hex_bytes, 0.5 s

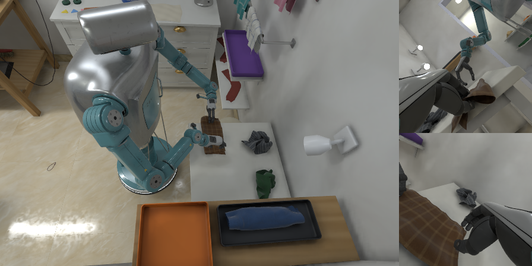R 168 1028 527, 17 98 10, 98 -17 6, 34, tips 15 22 124, 21 71 125, 4 71 125. L 149 1063 719, 4 70 -72, -5 72 69, 3, tips 15 -35 125, 21 -52 126, 4 -52 126. Base. Camera 1079, 7 86 51, 100 -8 0

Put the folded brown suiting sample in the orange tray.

800800800800800800A548008008008008008008008008007FF8197FD800800800FFF8027B17ED7FE8227F180482C7EE800800800
